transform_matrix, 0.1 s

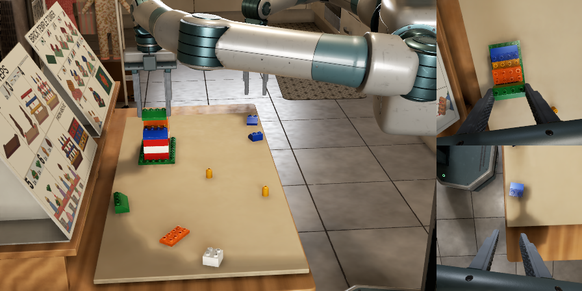R 456 -370 82, 0 0 -100, 100 3 0, 43. L 686 -8 142, 0 1 -100, -98 -19 0, 62. Base. Camera 289 1445 711, 14 -90 -41, -99 -15 -2
right matrix: -0.026 1.000 0.002 0.456 1.000 0.026 0.002 -0.370 0.002 0.002 -1.000 0.082; gripper: 0.043
left matrix: 0.189 -0.982 -0.005 0.686 -0.982 -0.189 0.006 -0.008 -0.007 0.003 -1.000 0.142; gripper: 0.062
base: 0.000 0.000 0.000

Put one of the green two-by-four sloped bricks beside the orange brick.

right matrix: -0.026 1.000 0.002 0.456 1.000 0.026 0.002 -0.369 0.002 0.002 -1.000 0.082
left matrix: 0.189 -0.982 -0.004 0.685 -0.982 -0.189 0.006 -0.007 -0.007 0.003 -1.000 0.142; gripper: 0.047
